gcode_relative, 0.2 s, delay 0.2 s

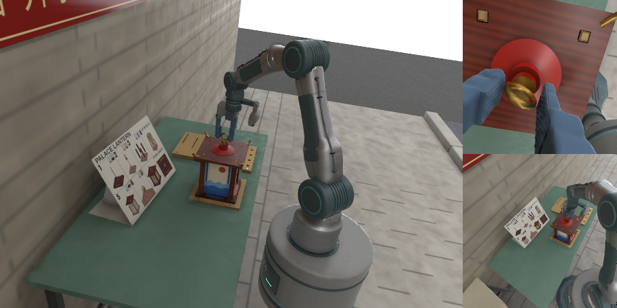R 200 -505 284, 0 0 -100, -86 51 0, 37. Base. Camera 580 738 985, -26 -82 -51, -96 24 11

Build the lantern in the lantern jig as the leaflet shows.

G91 G1 X7.5 Y-2.1 Z-0.5 A0.0 B0.1 C6.9 S12.3
